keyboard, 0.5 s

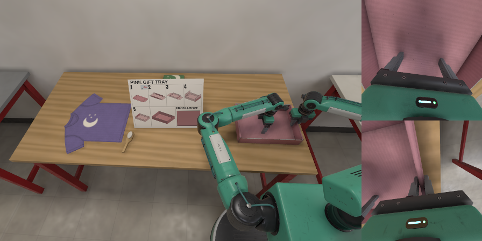R 630 945 629, 0 100 0, 100 0 -6, 15. L 450 963 641, 1 100 0, -5 0 -100, 96. Base. Camera 1777, -3 81 58, 100 4 0

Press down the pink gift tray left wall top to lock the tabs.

R> r44
